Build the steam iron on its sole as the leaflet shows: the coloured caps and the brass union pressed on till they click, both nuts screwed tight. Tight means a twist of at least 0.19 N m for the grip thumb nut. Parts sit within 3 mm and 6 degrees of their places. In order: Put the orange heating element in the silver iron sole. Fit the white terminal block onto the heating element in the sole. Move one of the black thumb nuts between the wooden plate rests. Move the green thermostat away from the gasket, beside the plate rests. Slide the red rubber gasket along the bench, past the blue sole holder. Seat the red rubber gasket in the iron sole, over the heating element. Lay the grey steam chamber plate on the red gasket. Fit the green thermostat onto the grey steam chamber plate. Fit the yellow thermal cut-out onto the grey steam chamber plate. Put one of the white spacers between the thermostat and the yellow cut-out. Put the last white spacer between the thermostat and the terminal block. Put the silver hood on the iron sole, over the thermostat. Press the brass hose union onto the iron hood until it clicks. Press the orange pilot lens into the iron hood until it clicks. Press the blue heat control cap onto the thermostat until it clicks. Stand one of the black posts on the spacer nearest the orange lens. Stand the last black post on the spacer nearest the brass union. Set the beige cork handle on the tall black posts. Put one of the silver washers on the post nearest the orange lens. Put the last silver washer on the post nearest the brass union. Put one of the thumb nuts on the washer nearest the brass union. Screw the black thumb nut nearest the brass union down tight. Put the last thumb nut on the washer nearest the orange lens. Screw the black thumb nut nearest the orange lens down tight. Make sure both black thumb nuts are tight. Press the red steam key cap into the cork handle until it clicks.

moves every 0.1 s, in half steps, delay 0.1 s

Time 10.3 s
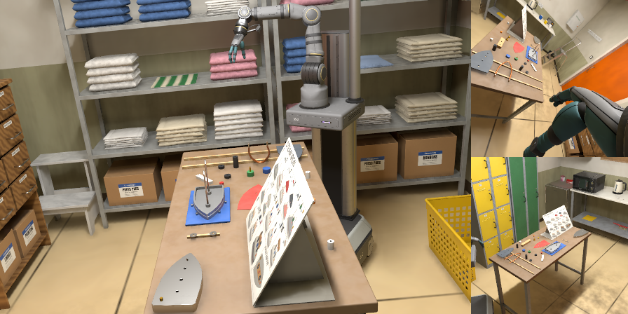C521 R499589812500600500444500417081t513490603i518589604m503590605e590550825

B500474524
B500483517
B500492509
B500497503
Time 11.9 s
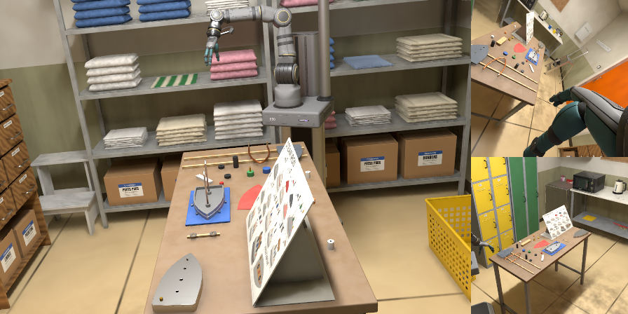C521 R470589810500600500458500409081t513490603i518589604m503590605e556550839

B509452527
B510449529
B510446530
B511443531
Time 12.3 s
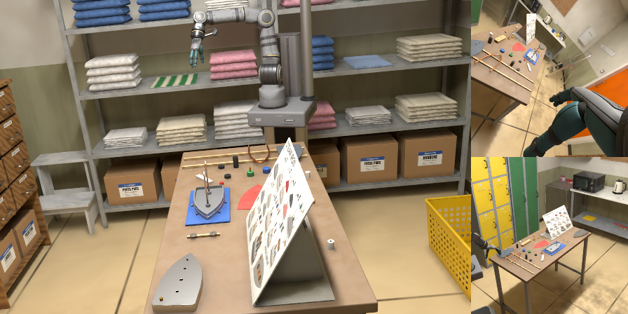C521 R452589808500600500466500406081t513490603i518589604m503590605e535550843

B511441533
B512438534
B513436536
B514434537
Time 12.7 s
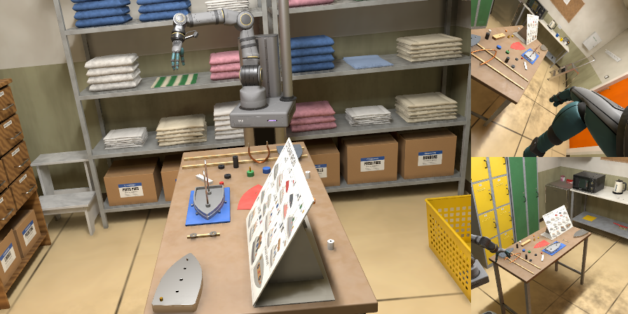C521 R428589802500600500476500403081t513490603i518589604m503590605e510550846

B514432538
B514430539
B514429540
B514428540
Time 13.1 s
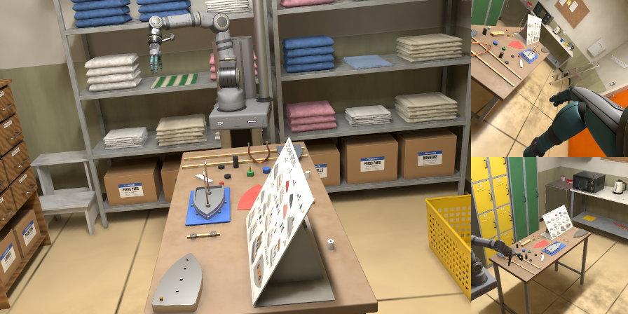C521 R406589794500600500486500401081t513490603i518589604m503590605e480550846

B515426541
B515425541
B515425542
B516424542
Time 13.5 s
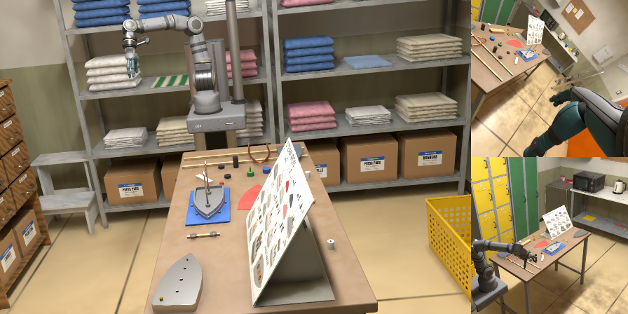C521 R378589780500600500499500400081t513490603i518589604m503590605e448550842

B516424543
B516424543
B515424542
B515424542
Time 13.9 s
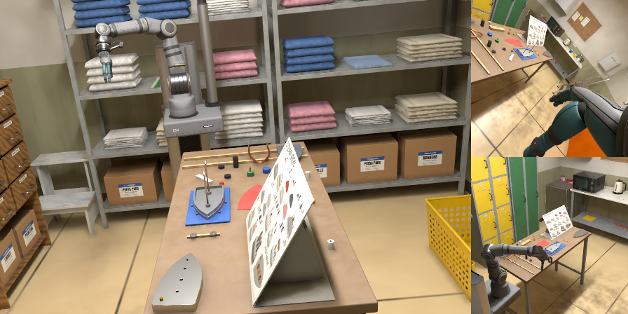C521 R357589766500600500511500401081t513490603i518589604m503590605e416550835

B515424542
B516425542
B515426541
B515428540
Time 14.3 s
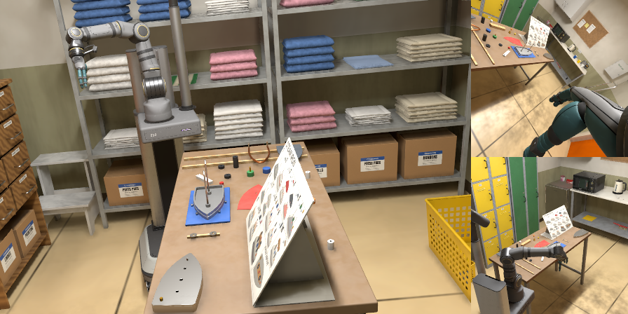C521 R335589748500600500523500403081t513490603i518589604m503590605e385550823

B514429539
B514430539
B514432538
B513434537
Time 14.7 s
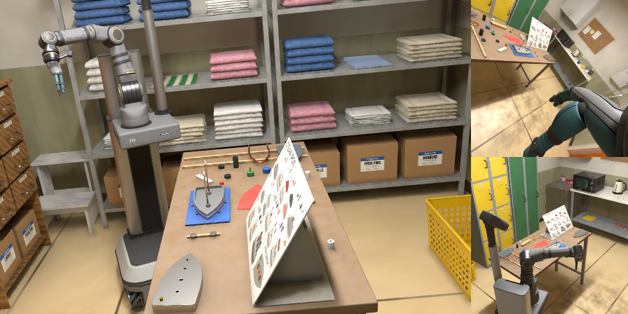C521 R314589726500600500535500406081t513490603i518589604m503590605e357550809

B513436536
B512438534
B512441533
B511444531
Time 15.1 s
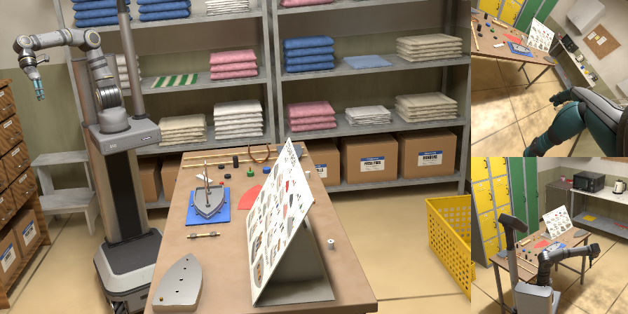C521 R300589706500600500545500411081t513490603i518589604m503590605e334550793

B510446530
B510449528
B509452527
B509455525
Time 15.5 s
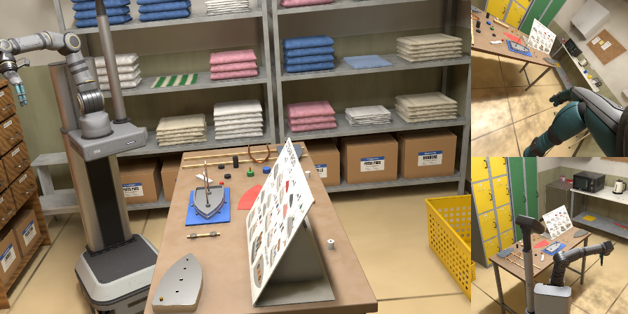C521 R290589689500600500553500415081t513490603i518589604m503590605e316550778

B508458523
B507462521
B506466519
B505469517
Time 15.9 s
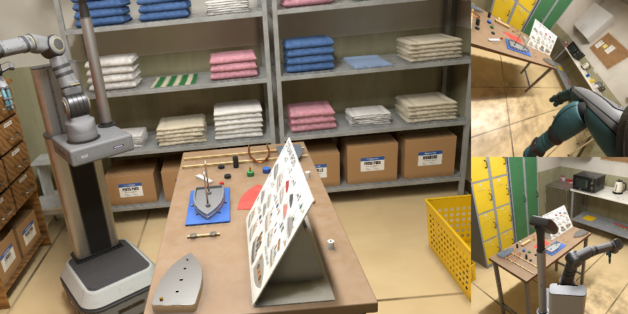C521 R284589675500600500558500419081t513490603i518589604m503590605e303550765

B505472515
B504476513
B504481511
B503485509
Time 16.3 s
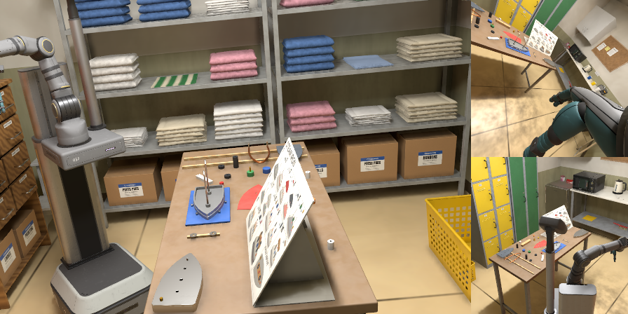C521 R280589665500600500562500421081t513490603i518589604m503590605e294550756

B502488507
B501492504
B501496502
B502497504
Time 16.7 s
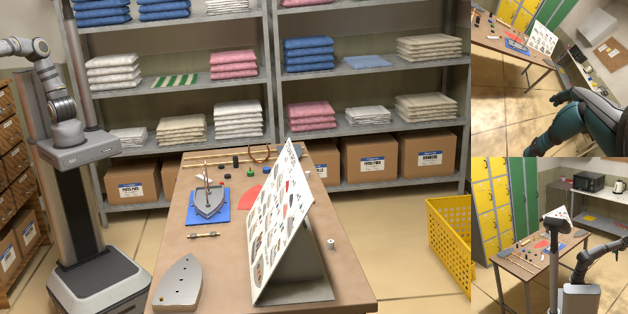C521 R278589662500600500563500422081t513490603i518589604m503590605e291550752

B507494511
B515488520
B523482529
B530477539
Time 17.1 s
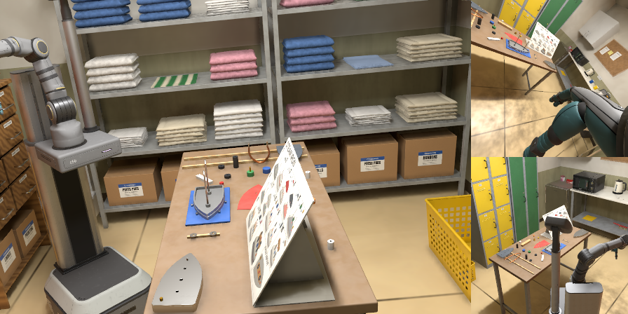C521 R283589656500600500566500425081t513490603i518589604m503590605e291550747

B536473548
B541469555
B546465561
B551463567
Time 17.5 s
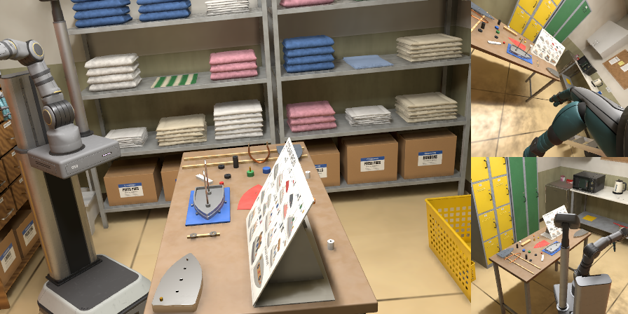C521 R299589635500600500577500436081t513490603i518589604m503590605e293550728

B555461571
B557459574
B557458576
B557458576
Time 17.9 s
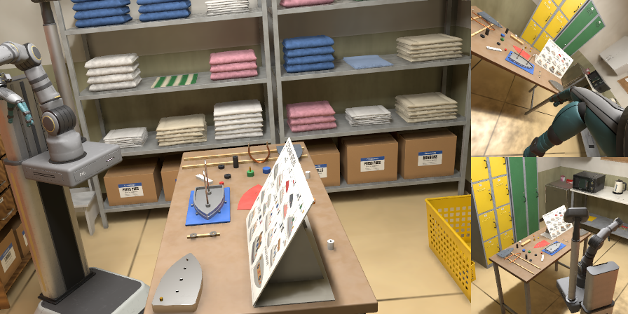C521 R327589609500600500588500453081t513490603i518589604m503590605e302550700

B557459574
B555460572
B552462568
B547465563
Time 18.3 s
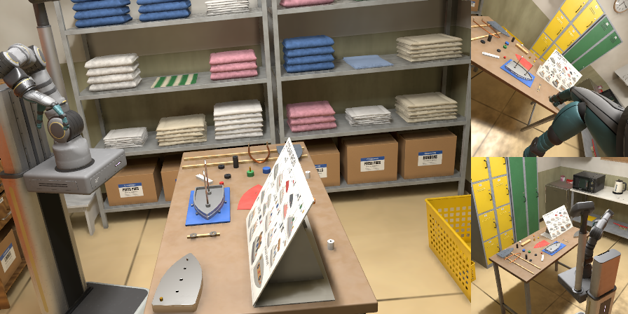C521 R357589592500600500596500471081t513490603i518589604m503590605e317550673

B542468556
B537472549
B531476541
B524481532
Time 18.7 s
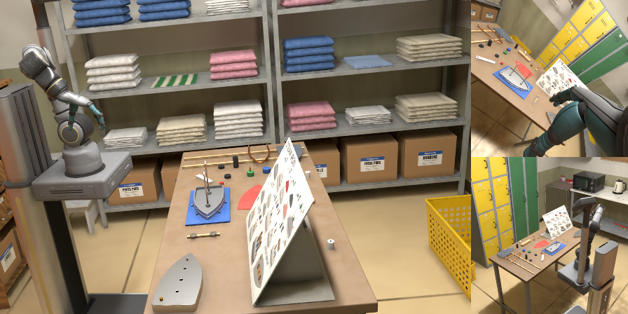C521 R388589580500600500599500489081t513490603i518589604m503590605e332550655

B517487523
B509493513
hold
hold
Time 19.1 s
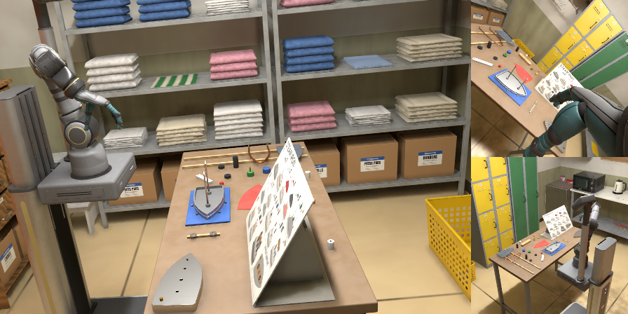C521 R399590578500600500600500495081t513490603i518589604m503590605e340550648

hold
hold
hold
B503502503
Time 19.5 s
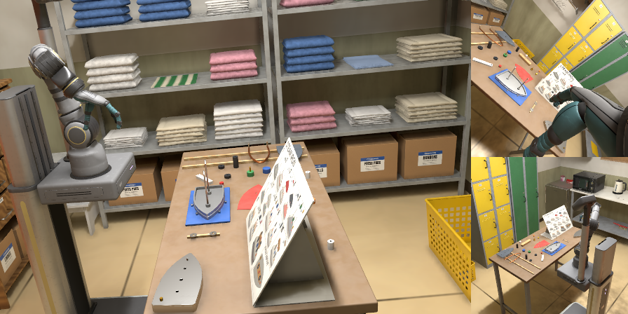C521 R398589579500600500600500495081t513490603i518589604m503590605e340550648

B512507511
B523513520
B527516524
B521512518
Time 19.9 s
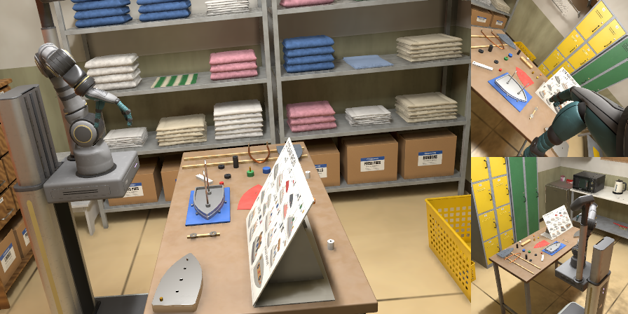C521 R408589584500600500600500499081t513490603i518589604m503590605e345550650

hold
hold
hold
hold
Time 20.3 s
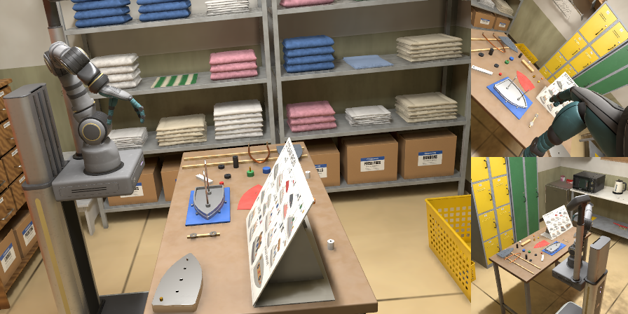C521 R413589588500600500600500501081t513490603i518589604m503590605e350550653

hold
Ri500501500
Rt500495498i500506497m500503498
Rt500488494i500513493m500510495
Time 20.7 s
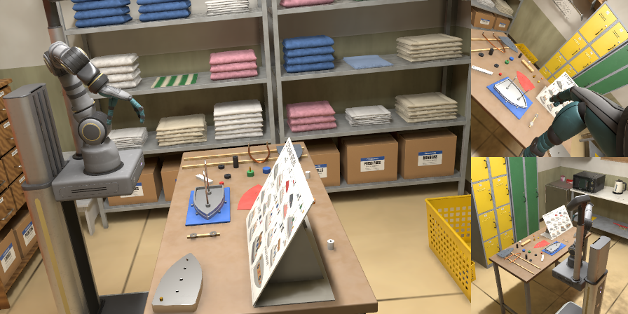C521 R413589588500600500600500501081t513490603i518589604m503590605e350550653

Rt498484490i500516490m500514491
Rt500484488i500516488m500514490
Ri500512490m500511492
Ri500509492m500508494
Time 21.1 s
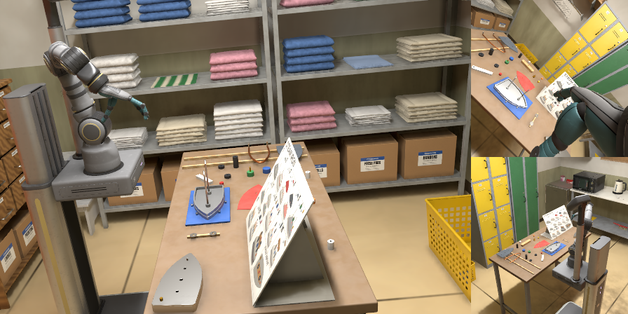C521 R413589588500600500600500501081t512474594i518603597m503603597e350550653

Ri500504496
Rt500499499
R508504506t500504503i500492506m500495504
R524512528t500509507i500493505m500490508
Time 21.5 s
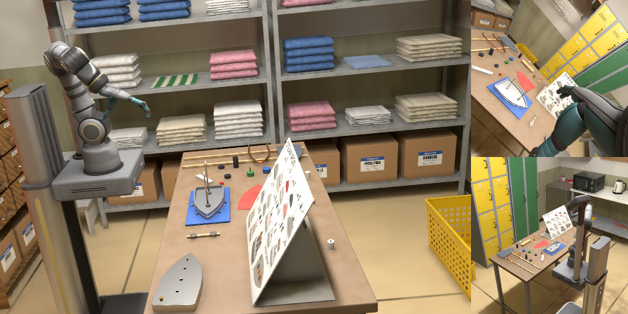C521 R413589588500600500600500501081t513469590i518610590m503610591e350550653

R542524552t500510508i500494505m500495504
R563536577i500494504m500494504
R576544593t500502501i500496502m500498500
R583548603t500493495m500498501
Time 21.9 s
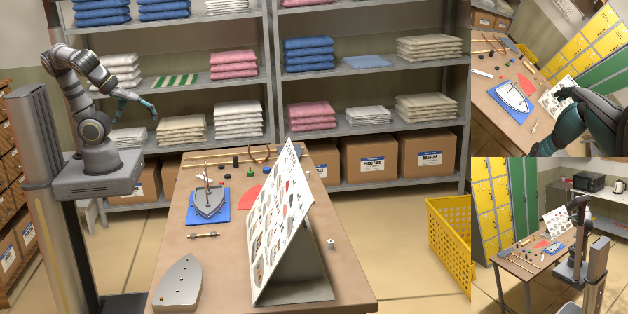C521 R418593594500600500600500501081t513478597i518603596m503603597e347551655

R587550608t500498498i500499501m500498501
R587550608500500497500t500503501i500500501m500500501
R587550608t500512506i500493503m500496501
R587550608t500501501i500499501m500499501
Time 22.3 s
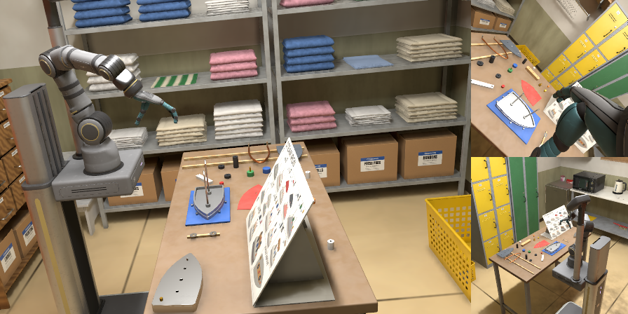C521 R433601613500600500600500501081t513478597i518600598m503600599e345552657

R587552608t500503502i500496502m500498501
R587552608t501512504i500492503m500495501
R587552608t500498499i500502499m500501500
R588550609
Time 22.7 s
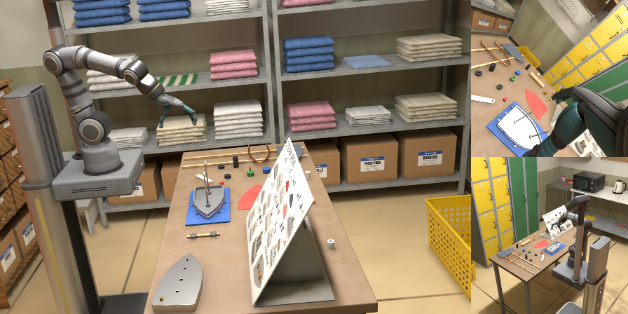C521 R447609630501600499600499501081t513487601i517592601m503596600e349550658

R587550608
R587550608
R588550606
R589552608
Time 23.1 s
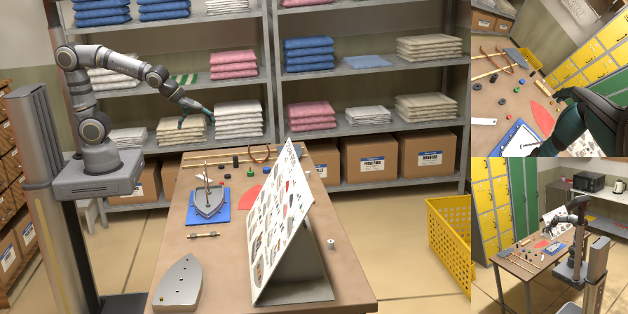C521 R459616645501600499600499501081t513480598i518599599m503600600e359549659

R588552609501500496500
R588552609
R588550609
R588550609
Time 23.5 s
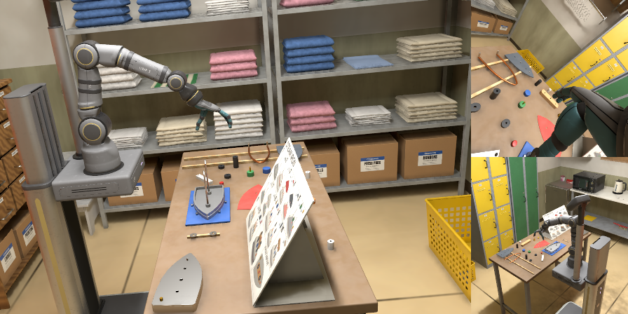C521 R474626665502600499600499501081t513479598i518599598m503600600e373549661

R588550609
R588552606
R588552606
R589552605
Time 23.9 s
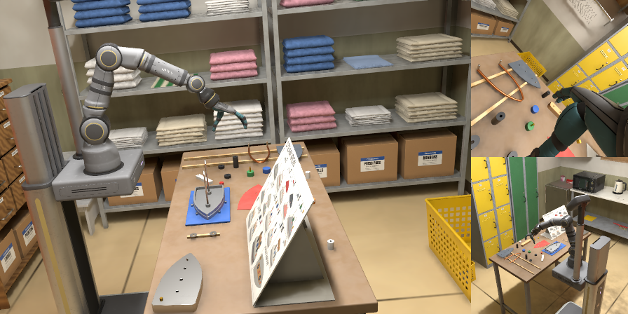C521 R486633680502600500600498501081t513479598i518599598m503600600e389553665

R588550606
R588550606500500497500
R586550605
R585548601
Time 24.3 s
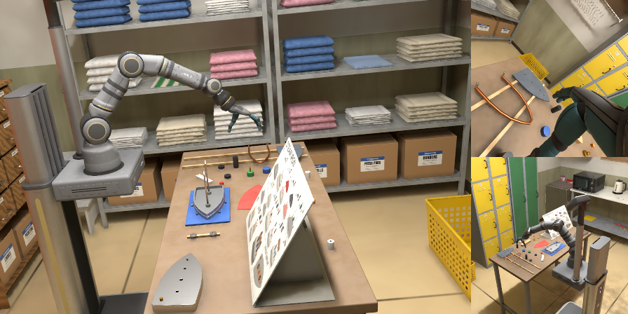C521 R501642700502600500600498501081t513479598i518599598m503600600e404563675

R574548589
R555546562
R533540539
R518526516
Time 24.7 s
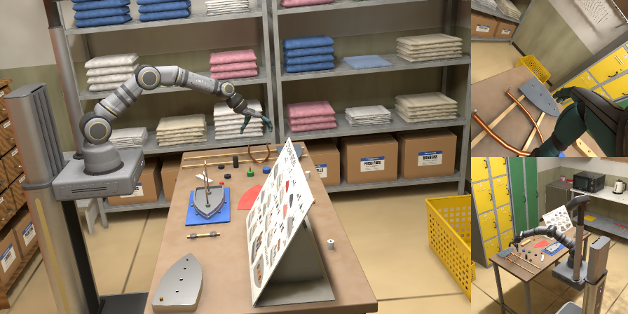C521 R512650713502600500600498501081t513479598i518599598m503600600e415577683

hold
R503504500
hold
hold
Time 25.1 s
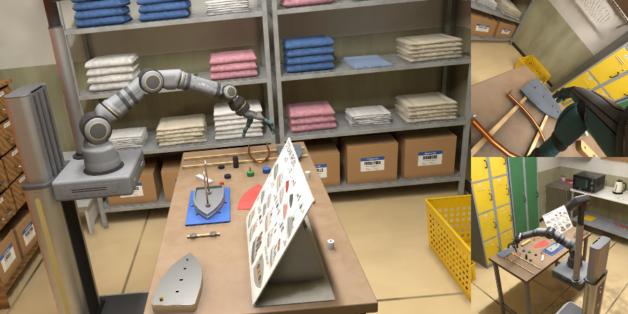C521 R514652715503600500600497501081t513479598i518599598m503600600e417581685

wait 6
R500498497
hold
hold
R500518497
R498538499
R498556499
R498564499
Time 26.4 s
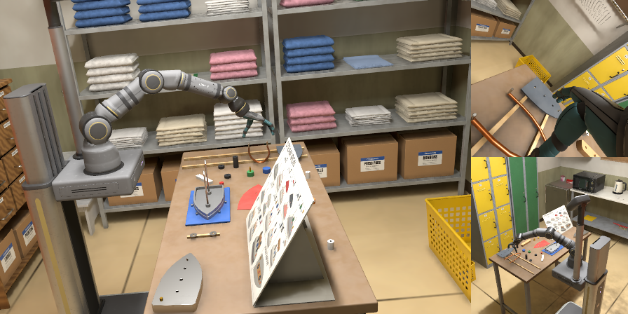C521 R514654715503600500600497501081t513479598i518599598m503600600e417582685

R498566499501498498500
R497566500
R498562499
R498554499
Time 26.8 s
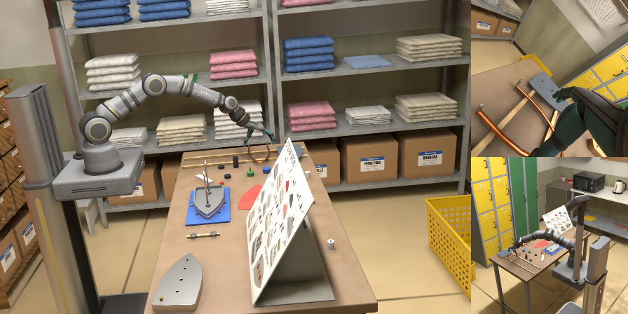C521 R513665715503600500600497501081t513479598i518599598m503600600e419586687

R498548499
R498538499
R498526499
hold
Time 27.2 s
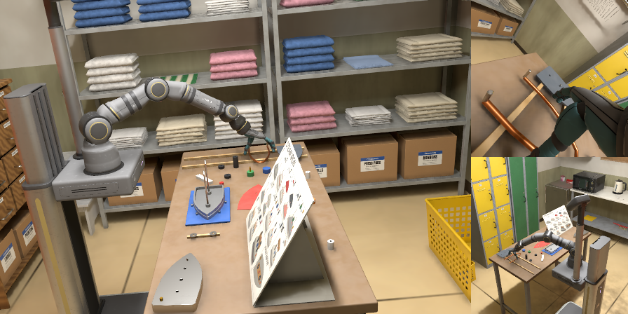C521 R513673715503600500600497502081t513479598i518599598m503600600e420590688

hold
Rt500502501i500497502m500497502
R500500497t500505502i500494503m500495503
Ri500494503m500495503
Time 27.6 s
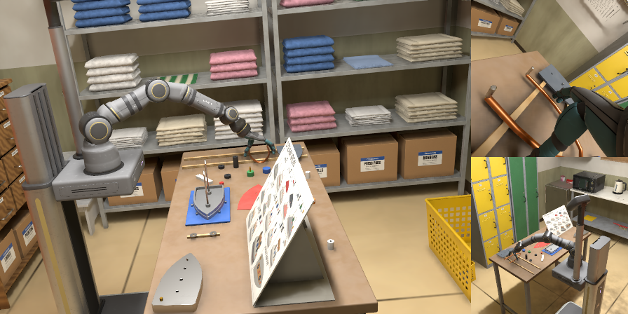C521 R513675715503600500600497502081t513480598i518599598m503600600e420591689

Rt500503502i500495503m500495503
Rm500495503
Rt500501501i500496502m500495502
Rt500502501i500495502m500494501
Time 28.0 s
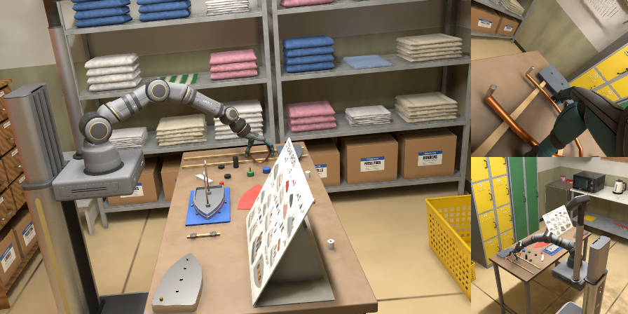C521 R513675715503600500600497502081t513484600i518592603m503593604e420591689

Rt500503502m500495501
Rt500504502i500501499m500495500
Rt500505502i500502499m500495500
Rt500501500m500495500
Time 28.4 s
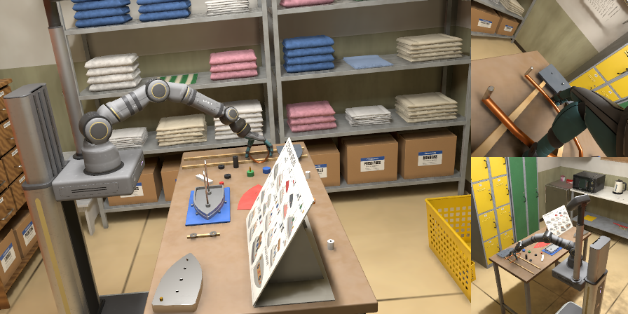C521 R513675715503600500600497502081t513486602i518589604m503586605e420591689

Rt500504501i500500501m500499500
Rt500508502i500496501m500498500
Rt500513503i500493502m500496500
Rm500495501
Rt500511503m500494501
